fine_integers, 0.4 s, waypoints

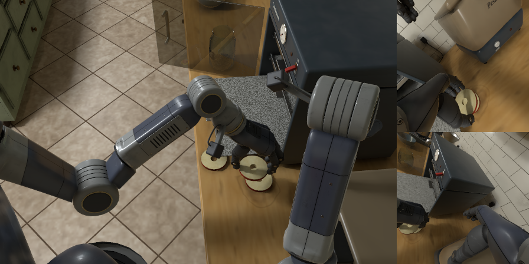R 526 -274 281, 0 0 -100, 100 0 0, 96, tips 15 -12 123, 21 106 124, 4 106 125, -13 107 122, -28 104 102. L 524 -139 84, 0 -1 -100, -55 84 -1, 63, tips 15 -7 124, 21 -84 125, 4 -85 126, -12 -79 122, -28 -81 109. Camera 83 -352 807, 47 41 -78, 65 -76 -1
52571,-27373,28073,-22194,-22193,-6,9600,1492,-1201,12307,2112,10562,12425,393,10631,12533,-1256,10666,12164,-2809,10437,10222,52356,-13861,8426,-8939,30115,-206,6255,1489,-705,12429,2120,-8420,12539,406,-8501,12560,-1234,-7868,12174,-2755,-8082,10923

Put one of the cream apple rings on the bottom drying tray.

52576,-27393,28062,-22202,-22203,-2,9600,1492,-1200,12307,2112,10562,12425,393,10631,12533,-1256,10666,12164,-2809,10436,10223,59264,-7332,7926,-8194,30270,-247,4861,1504,-1052,12444,2109,-8156,12541,408,-8334,12548,-1242,-7967,12167,-2750,-8067,10925
